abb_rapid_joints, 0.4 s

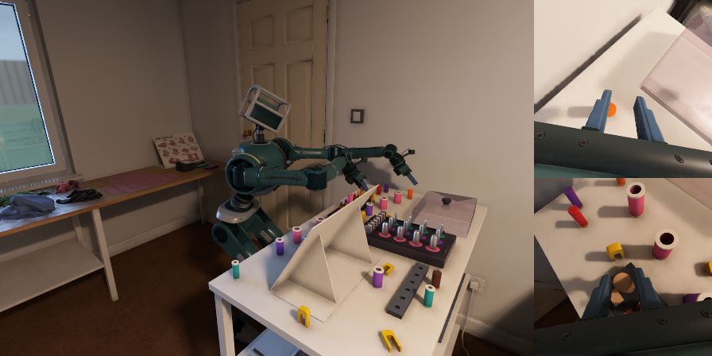R joints 91 -1 -88 82 -115 62 44, 506 185 100, 44 45 -77, 71 -70 -1, 33. L joints 84 32 -69 49 54 -64 -150, 743 356 105, 62 16 -77, 22 -97 -2, 33. Torso joints 250. Base. Camera 631 -1292 603, -39 87 -30, 92 40 -3
T_ROB_R: MoveAbsJ [90.9,-0.9,-88.1,82.4,-115.4,61.7,44.5], vmax, fine, tool0;
T_ROB_R: g_MoveTo 32.7;
T_ROB_L: MoveAbsJ [83.5,32.2,-69.2,49.0,54.3,-64.5,-150.1], vmax, fine, tool0;
T_ROB_L: g_MoveTo 32.6;
Set_torso [250.1];
Set_base [0.0,0.0,0.0];

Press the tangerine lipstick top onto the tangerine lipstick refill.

T_ROB_R: MoveAbsJ [94.4,-1.2,-84.9,81.6,-111.5,64.8,42.6], vmax, fine, tool0;
T_ROB_L: MoveAbsJ [80.3,35.2,-69.2,52.8,53.4,-62.8,-147.9], vmax, fine, tool0;
